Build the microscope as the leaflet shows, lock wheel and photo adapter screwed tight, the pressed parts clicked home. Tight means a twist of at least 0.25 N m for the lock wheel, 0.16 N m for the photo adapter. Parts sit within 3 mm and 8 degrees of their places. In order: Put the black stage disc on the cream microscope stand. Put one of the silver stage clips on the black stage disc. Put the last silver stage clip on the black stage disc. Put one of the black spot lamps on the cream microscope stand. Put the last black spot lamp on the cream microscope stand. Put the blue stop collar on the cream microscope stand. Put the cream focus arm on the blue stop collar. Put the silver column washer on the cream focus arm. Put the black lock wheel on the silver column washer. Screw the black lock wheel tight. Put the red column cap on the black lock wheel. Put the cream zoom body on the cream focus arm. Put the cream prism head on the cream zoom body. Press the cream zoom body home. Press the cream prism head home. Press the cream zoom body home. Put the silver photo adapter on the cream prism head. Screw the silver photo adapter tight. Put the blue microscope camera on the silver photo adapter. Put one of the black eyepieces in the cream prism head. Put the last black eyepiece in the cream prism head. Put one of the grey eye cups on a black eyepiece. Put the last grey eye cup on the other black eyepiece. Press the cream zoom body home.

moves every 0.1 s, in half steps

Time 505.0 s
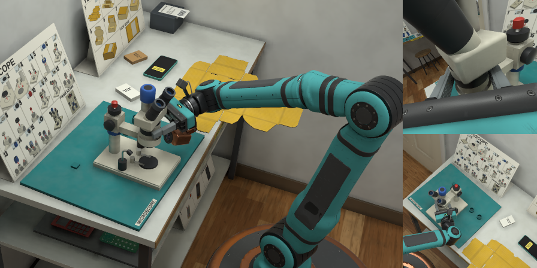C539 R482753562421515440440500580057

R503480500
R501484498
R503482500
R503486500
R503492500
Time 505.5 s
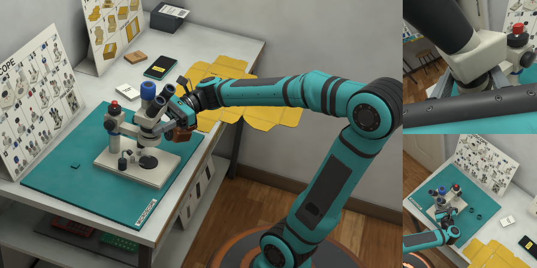C539 R483751562421515440439500580057

R503498500
R503500500
R503500500499500502500
R503502500
hold
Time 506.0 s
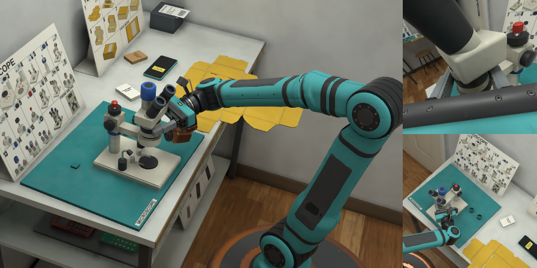C539 R483752562421515440440500580057

R503500500
hold
hold
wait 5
R500496500
hold
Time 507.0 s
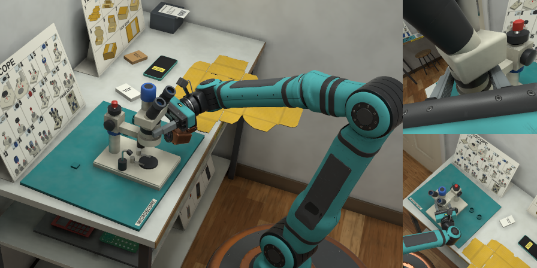C539 R483753562421515440440500580057

hold
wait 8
R501496498
hold
R503498500
hold
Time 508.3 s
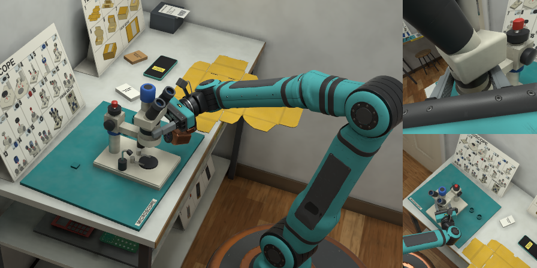C539 R482753562421515440439500580057

hold
R501496498
hold
R501498498
hold
hold
R501500498
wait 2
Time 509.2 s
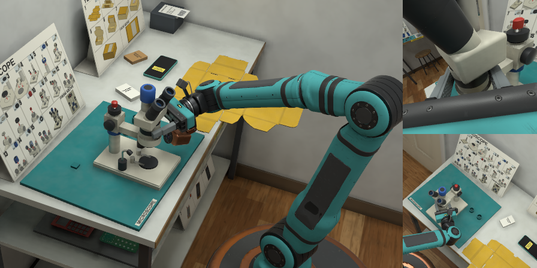C539 R483754562421514440440500580057

hold
hold
hold
hold
hold
hold
hold
R503494500
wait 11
R503498500500500500519
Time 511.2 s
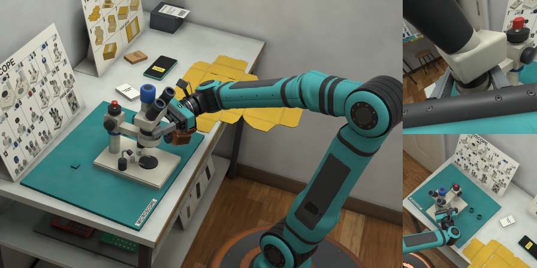C539 R483754562421514440440500580059

hold
hold
hold
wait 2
R506500502
R512500507
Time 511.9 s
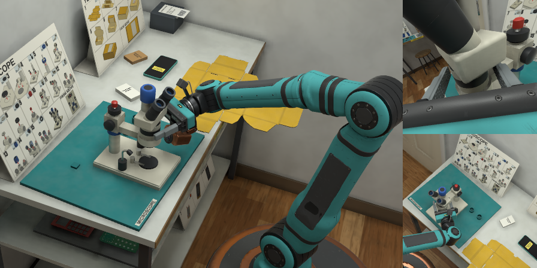C539 R483754562421514440440500580076

R521498516
R530494523
R540492530
R547490534
R551488536
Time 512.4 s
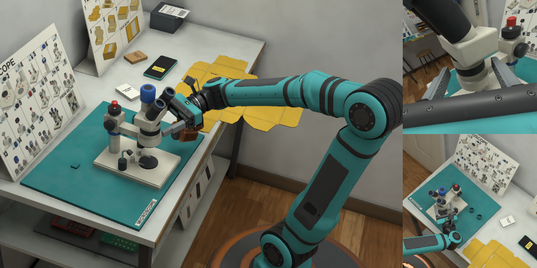C539 R489753567421514440440500580076

R551488539
R549486542
R545484547
R540482550
R536480552
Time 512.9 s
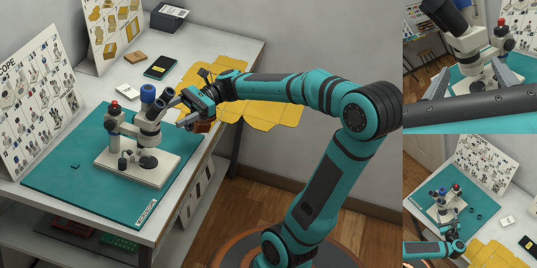C539 R498751576421514440440500580076

R530478553
R527478553
R525478554
R524480551
R522482544
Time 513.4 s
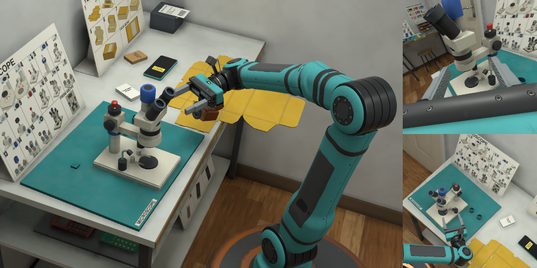C539 R504747587421515440440500580076

R519484537
R515488529
R511490521
hold
hold
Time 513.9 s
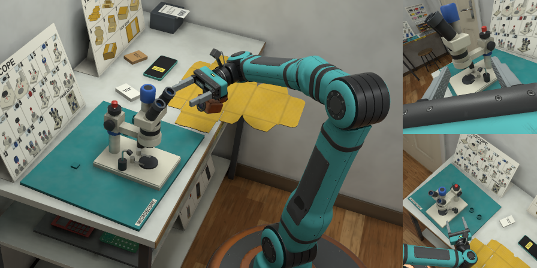C539 R506744593421514440440500580076

hold
hold
hold
hold
hold
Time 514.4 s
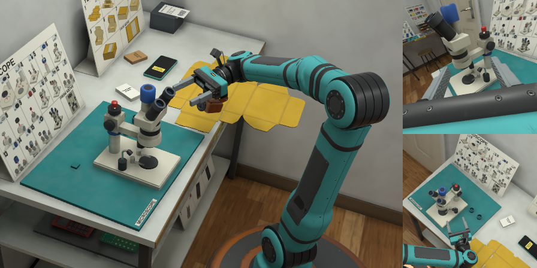C539 R506744593421514440440500580076

hold
hold
hold
hold
hold
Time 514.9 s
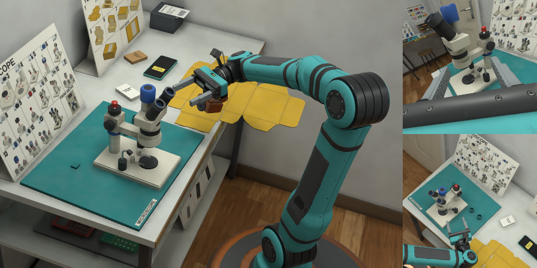C539 R506744593421514440440500580076

done
